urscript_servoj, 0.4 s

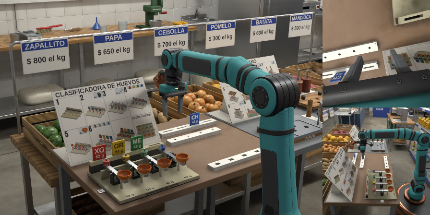R joints -6 4 90 1 85 -3, 695 66 159, 0 2 -100, -14 99 1, 64. Camera -841 872 767, 85 -42 -32, -44 -90 0
servoj([-0.0977, 0.0658, 1.5781, 0.0149, 1.4910, -0.0464])
rq_move(107)

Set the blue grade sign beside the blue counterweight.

servoj([0.0466, 0.1757, 1.4616, 0.0082, 1.4959, -0.1900])
